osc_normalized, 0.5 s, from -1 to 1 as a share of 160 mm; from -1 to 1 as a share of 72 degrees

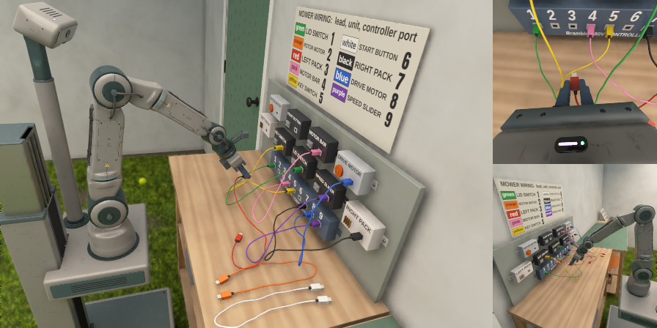R 543 86 943, 59 7 -80, 14 -99 1, 17. Base. Camera 198 -908 1562, 29 83 -48, 95 -29 7

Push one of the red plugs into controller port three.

[0.612, 0.121, -0.187, 0.007, -0.059, -0.083, 1.00, 0.000, 0.000, 0.000]
